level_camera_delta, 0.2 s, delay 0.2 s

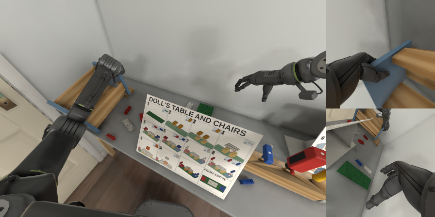R 335 296 351, 11 97 22, -79 -5 60, 81, tips 13 -11 103, 18 86 105, 4 90 105, -11 90 102, -23 85 87. L -279 362 600, -71 56 42, -61 -20 -77, 8, tips 25 -35 104, 18 -60 107, 3 -53 108, -11 -49 103, -25 -77 91. Base. Camera 1345, 0 73 68, 100 0 0

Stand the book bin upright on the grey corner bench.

R500500499t499500500i500503499m500499500l500503499 L500514499494499503492t496472484i499517496m500510496r501499500l500499499
